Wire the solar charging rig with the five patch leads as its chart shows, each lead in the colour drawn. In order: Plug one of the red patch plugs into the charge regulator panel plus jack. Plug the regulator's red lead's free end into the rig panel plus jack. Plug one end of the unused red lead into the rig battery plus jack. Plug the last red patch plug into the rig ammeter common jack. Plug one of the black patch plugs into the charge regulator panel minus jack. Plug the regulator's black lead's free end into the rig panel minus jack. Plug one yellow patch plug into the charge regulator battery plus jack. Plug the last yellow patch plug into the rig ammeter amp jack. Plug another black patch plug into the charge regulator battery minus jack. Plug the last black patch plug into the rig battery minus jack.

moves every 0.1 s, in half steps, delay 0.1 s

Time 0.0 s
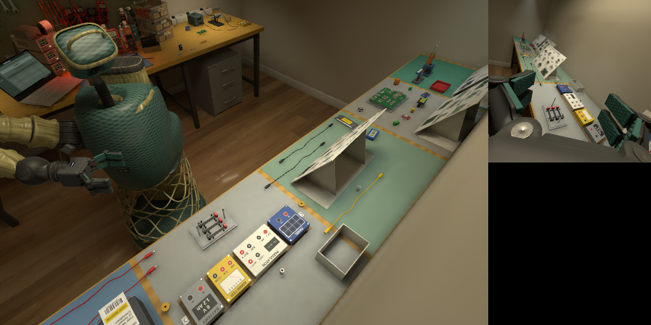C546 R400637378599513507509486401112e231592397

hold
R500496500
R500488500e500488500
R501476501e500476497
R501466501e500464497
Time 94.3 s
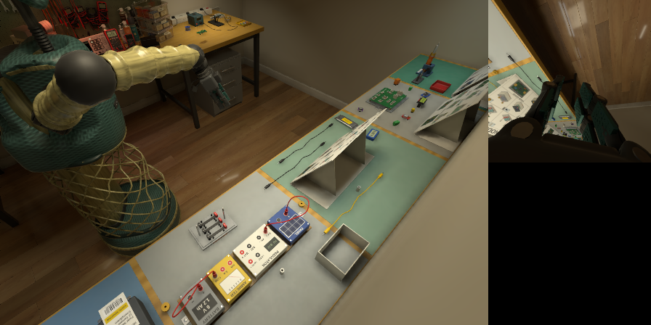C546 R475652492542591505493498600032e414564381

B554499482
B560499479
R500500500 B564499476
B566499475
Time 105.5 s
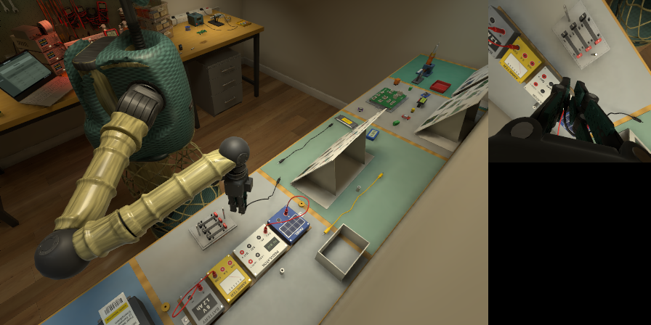C546 R491677369502599487531512594011e389640316

R536536474492528474500
R539544477494528473500
R536556480495526474500
R529562484498524474500
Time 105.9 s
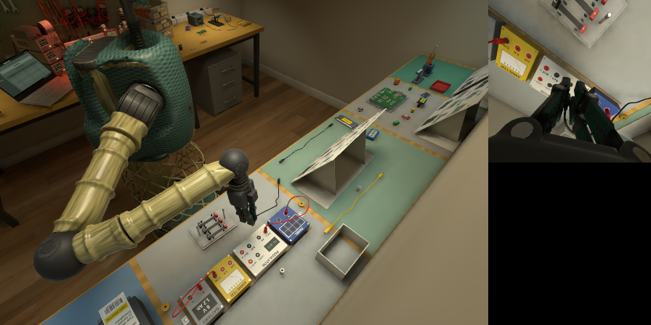C546 R499686364517597480553508584011e385644317

R519556491501516480500
R509540497502508487500
R503520503502504493500
R500506503
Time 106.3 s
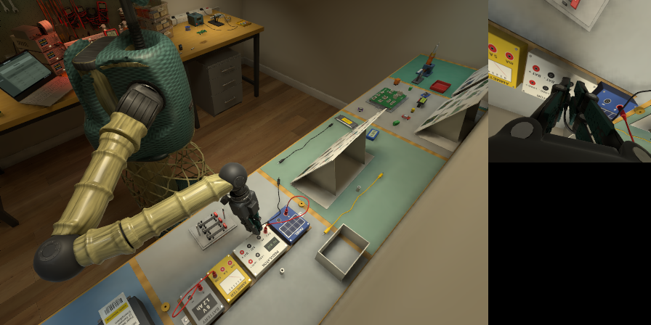C546 R503697361526594478562501578011e382649318

R500500503
hold
hold
hold
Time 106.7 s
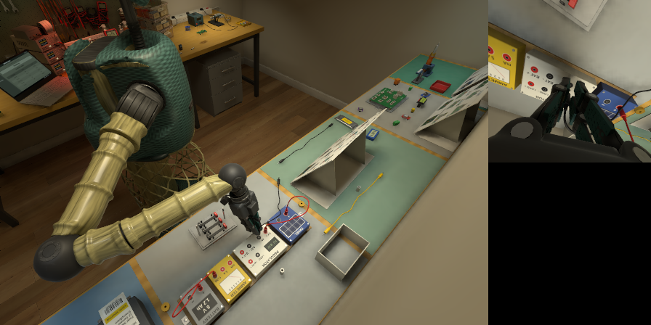C546 R503697362527594479563500578011e381649318

hold
R501504501
R501508501
R501512501
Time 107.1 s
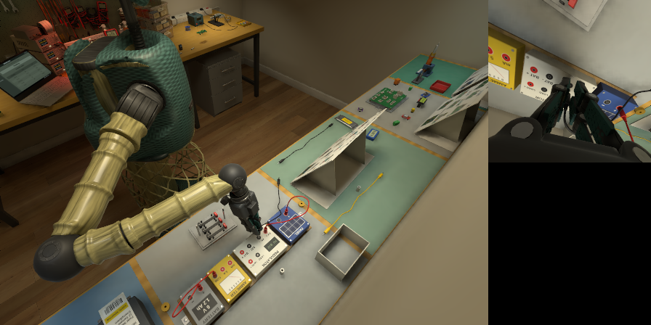C546 R503698362527594479563500578011e381649318

R501512501501500499500
R500512500
R499512501
R500510503
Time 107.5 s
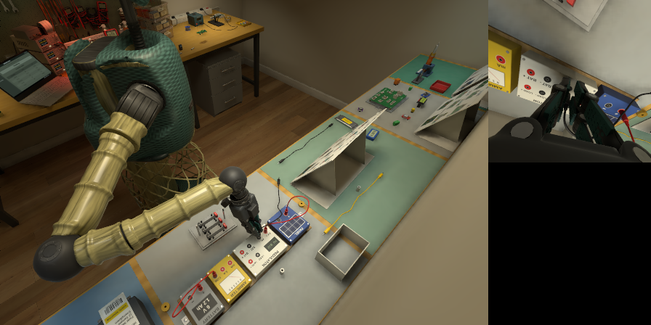C546 R503701362527594479563499578011e381650318

R501506501
hold
hold
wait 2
R500510500
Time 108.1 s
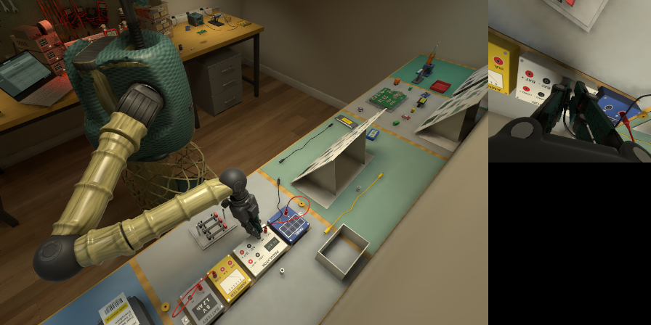C546 R503702362527594479563499578011e381649318

R500518500
R501524501
R501530501
R500528500
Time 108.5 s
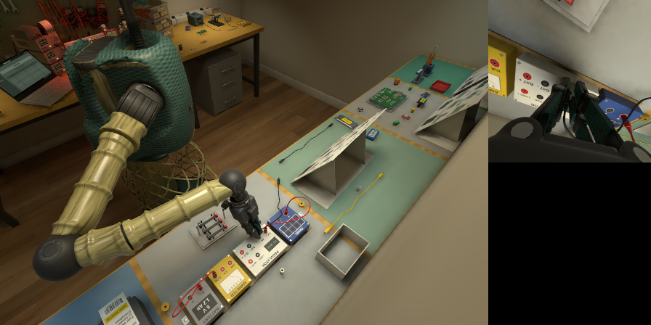C546 R503704362528594478563500578011e381649318

hold
R500518500
R500512500
R500506500
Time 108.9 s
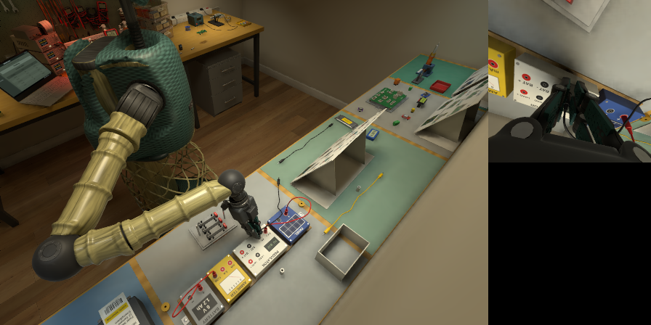C546 R503704362529593478563499578011e380650318

R501498501
R501498501
R501498501
hold
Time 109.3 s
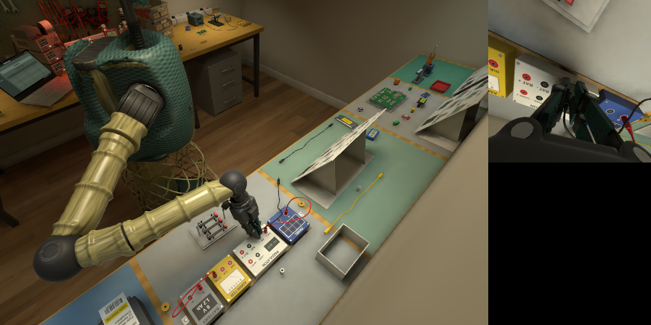C546 R503704362527594479563499578011e381649318

hold
R501498501500500500513
hold
hold
hold
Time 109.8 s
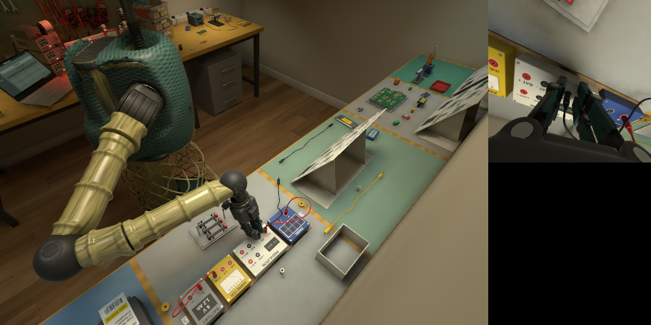C546 R503704362527594479563499578024e381649318

R494488505503502500500
R487470515506504500500
R488448531506510503500
R499430548507516507500
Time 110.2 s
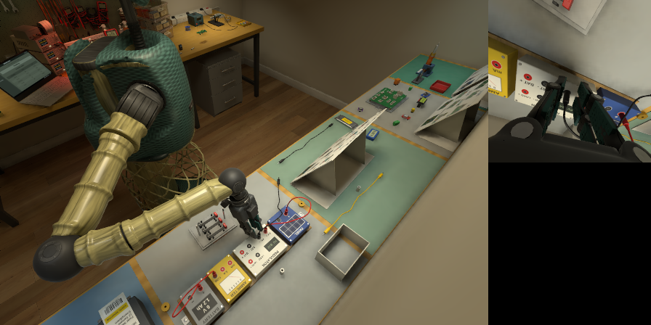C546 R502701363527594481564498577024e380650318

R514434558504520510507
R527454557501522510500
R532468555501520510500e603374496
R539478559503520509508e607384506
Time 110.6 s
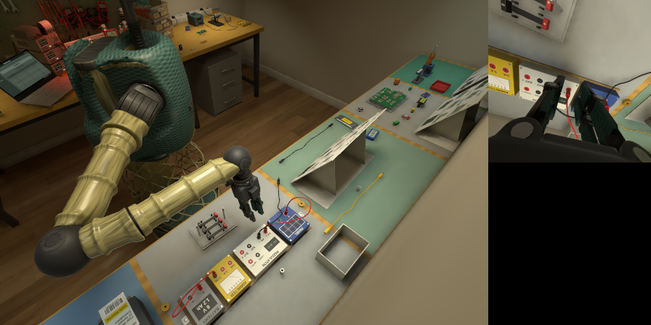C546 R504689374519596480574499567031e395631315

R550490574506524503500e618392518
R558500582507526496507e619406527
R557510589512524492500e609428531
R554516592516524488506e594450530
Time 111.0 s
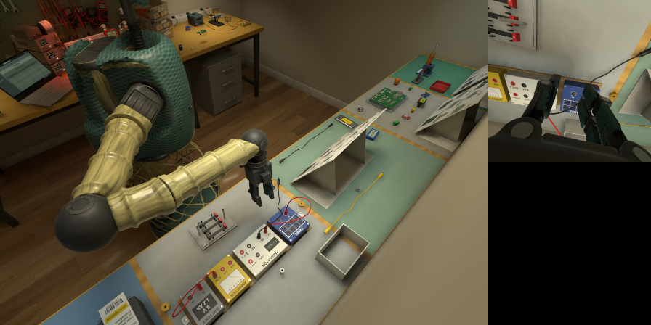C546 R514686389513597480585499553047e420608320

R553522591520524486500e584470528
R551524589526524487503
R550524585529522487500
R547522579530520488500
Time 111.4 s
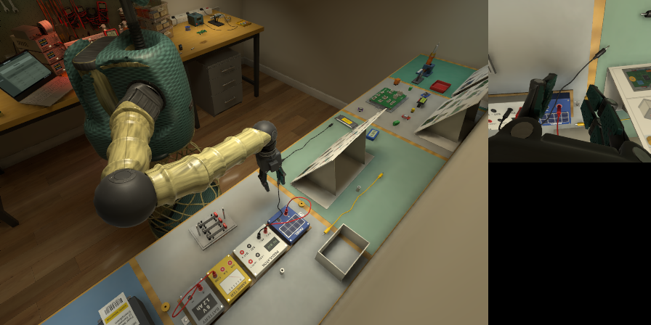C546 R525691409518598491592486536056e440599327

R546520575531520490500
R543520572534518492500
R542516568536516494500
R541514561535516497500e523528503
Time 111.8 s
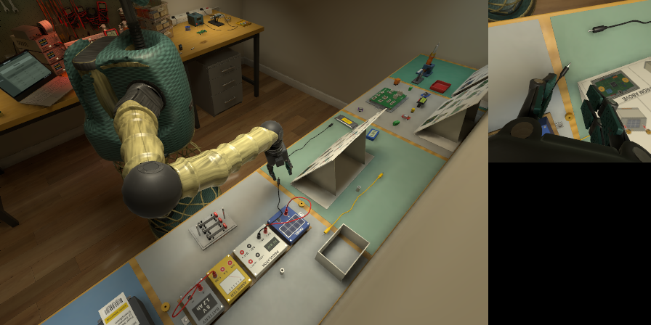C546 R534695427524597510595475517056e451600331

R537512556535516500500e520534501
R535512552537514501500
R534510548537512501500
R530510543537512501500
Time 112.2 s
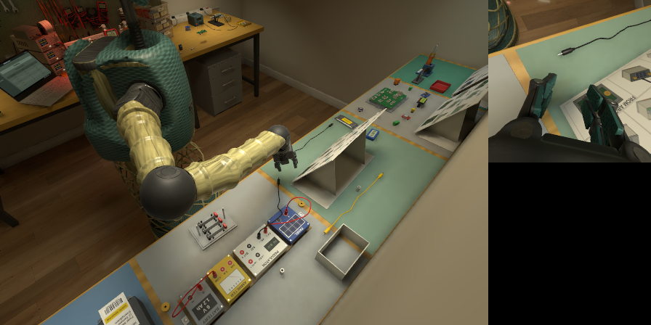C546 R542698440525591532596473499056e457606333

R527508538535512502500
R523506530537512504500
R518504522538510505500
R508502512538508505500
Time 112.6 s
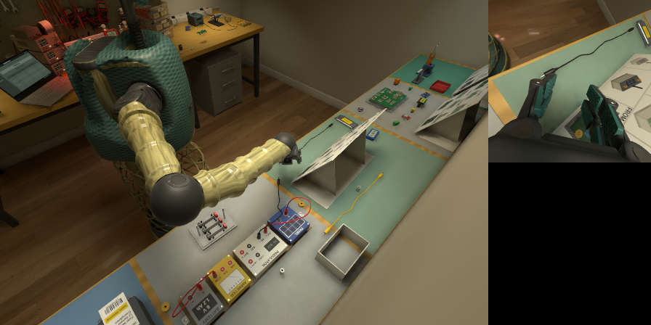C546 R548700449526581552597479484056e460613332

R497498500537508504500
R484494480537506504500
R465486454535506502500
R448482431533504500500
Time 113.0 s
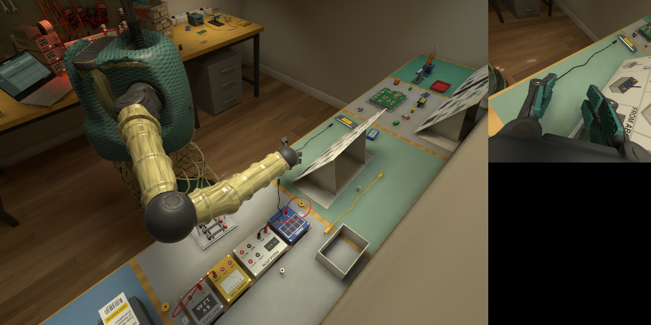C546 R547700449525566571596490475056e452625327

R437484419528502498500
R437494419523502498500
R445508428518502499500
R458520444516502499500
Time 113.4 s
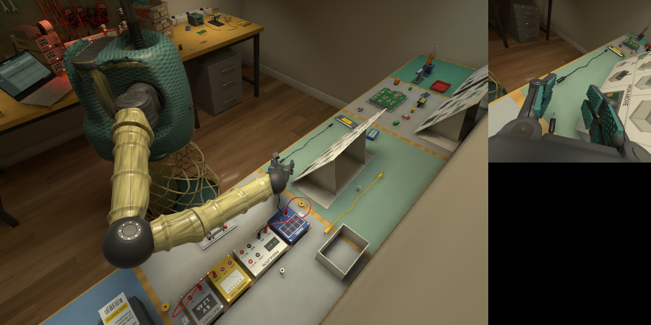C546 R536698433527550582596496471056e426635319

R476526465513502502500
R489522486508502503500
R497512497
hold
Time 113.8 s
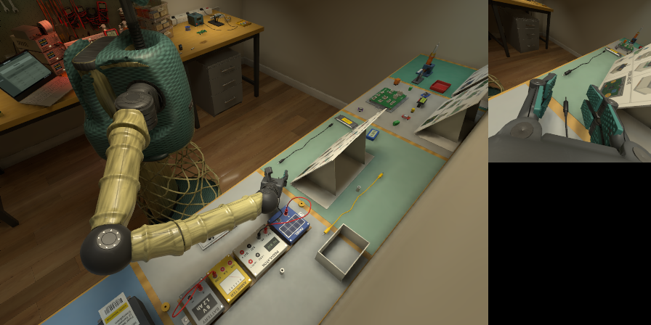C546 R530702424528542586595500469056e416637317

hold
hold
hold
R505516506500498500485
R511532512500496500476
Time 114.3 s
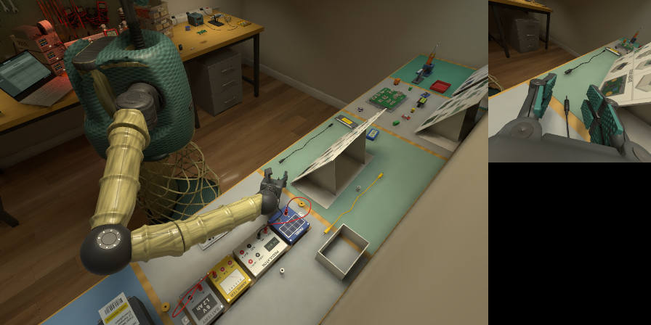C546 R530703424528542586595500469056e416637317

R514544515
R511546512
R505534506
R500520503
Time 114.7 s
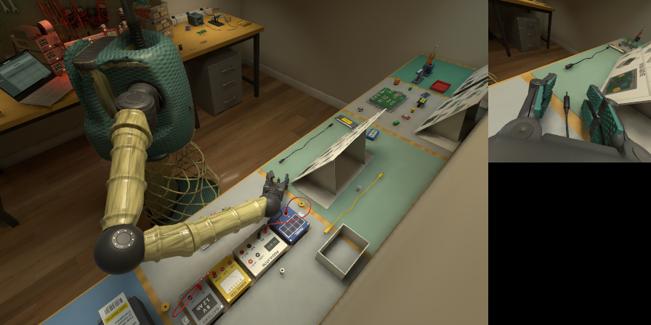C546 R532711427526542587596500471056e422640318

hold
R497508503
R500508503499500501490
R500508503499500501490
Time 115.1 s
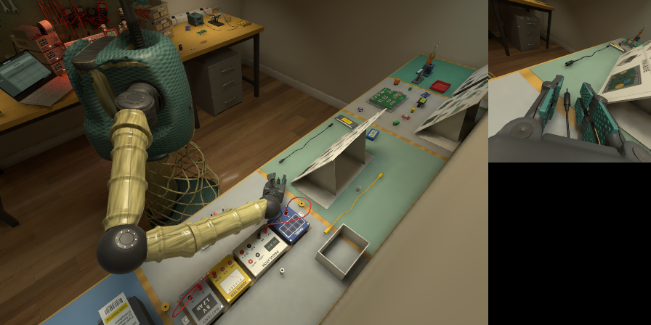C546 R532713427527542587596500471032e423641318

R500508503499500501476
hold
hold
hold
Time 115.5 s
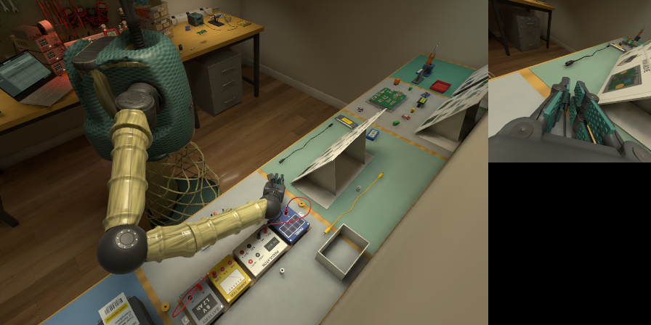C546 R532713427527542587596500471011e423641318

hold
hold
R500484500493498498500
R500462497485496495500
R502448490475494488500
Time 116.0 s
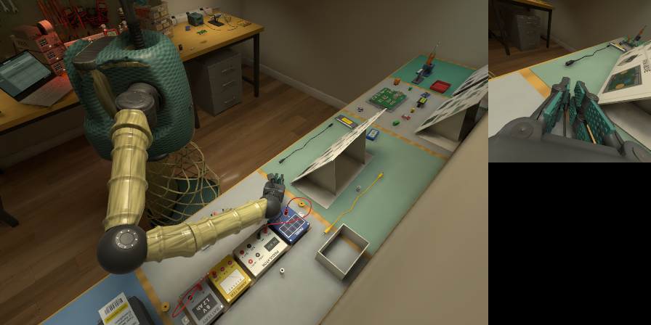C546 R532712426527543586596499471011e423640318

R499452482469492485500
R499464476466490485500
R499478473466490485500
R499484470466488485500
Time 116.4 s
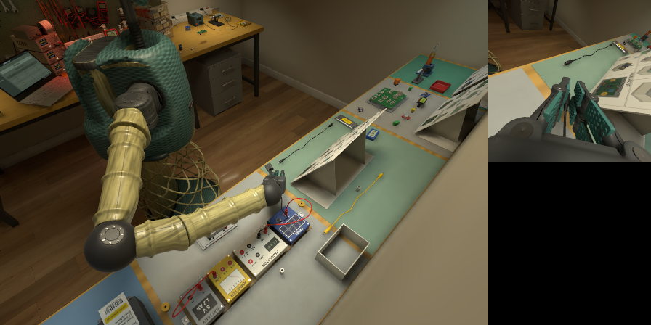C546 R532703423527558577596483478011e419634317

R495488469465488486500
R492490469465488486500
R488488467465488489500
R484486466466488491500
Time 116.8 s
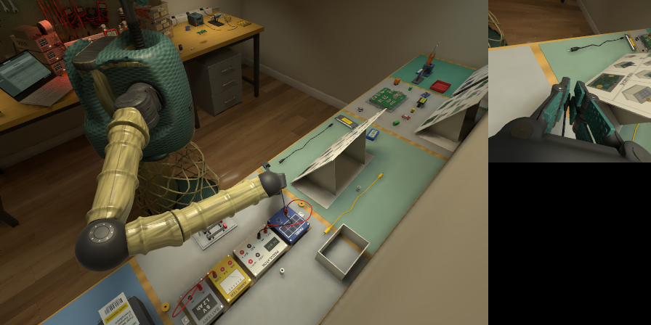C546 R532700416529572563594468493011e416631317

R483484467465486492500
R480482467463486490500
R478480465463486493500
R478480465465488495500
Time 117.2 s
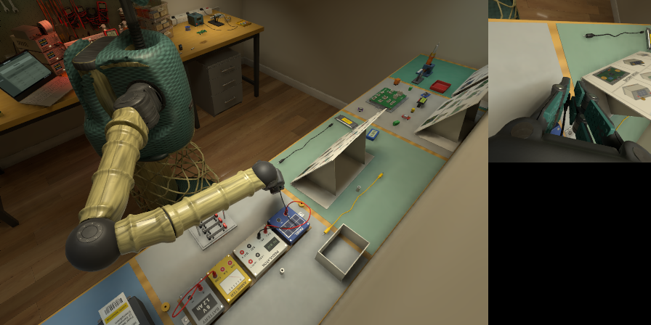C546 R528697408530584545591461511011e412629316

R481480466463488496500
R483482464462486497500
R484482463463486499500
R488484461463486499500
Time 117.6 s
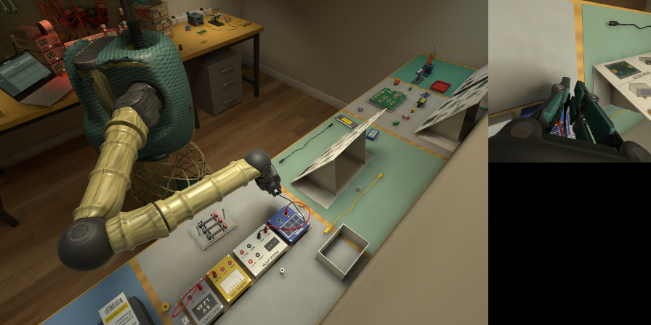C546 R524692399531592524588463530011e409628316

R493486463465486500500
R497490462463486502500
R500494462463486505500
R501500463463486505500e527500502
